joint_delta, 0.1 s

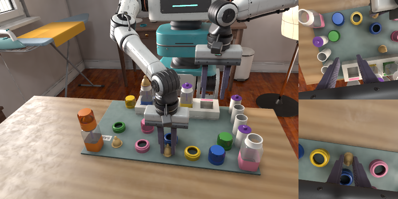R joints 82 -4 -106 39 -83 74 -137, 580 -19 33, 0 0 -100, 1 -100 0, 25. L joints 102 32 -103 102 -81 82 -112, 444 118 175, -1 0 -100, 0 -100 0, 49. Torso joints 378. Base. Camera 1050 57 558, -80 -21 -56, -21 98 -7

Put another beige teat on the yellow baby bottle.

R546545505621501517570499 L484520497429488500407510 B500500500
